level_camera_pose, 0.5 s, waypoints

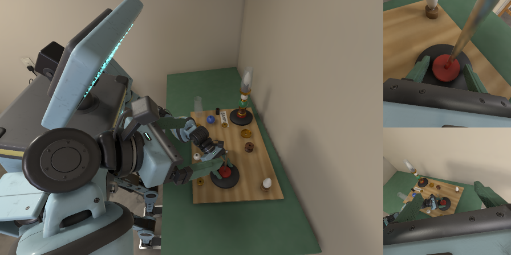R -15 276 214, 72 50 47, 54 0 -84, 110. L 91 784 429, 53 67 -52, -70 0 -71, 72. Base. Camera 1598, -6 74 67, 100 8 0
R496569304572550547554500416110 L523696357553567448430500429072 B500500500

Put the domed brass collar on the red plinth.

L501684401563567460447500416072
